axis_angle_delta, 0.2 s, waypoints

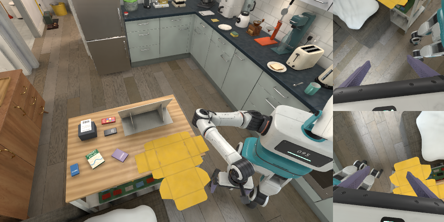R 430 -241 1071, 0 9 -100, 34 -94 -9, 128. L 427 244 1071, 7 -42 -91, -99 -10 -3, 128. Base. Camera 767 -413 1913, -58 -29 -76, -48 88 2

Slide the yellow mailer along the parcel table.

right position: -0.1 0.1 0.1; rotation: -0.69 -0.72 0.05 0.1
left position: -0.1 0.0 0.1; rotation: -0.36 -0.90 0.24 0.2
base: -0.1 0.0 -0.6
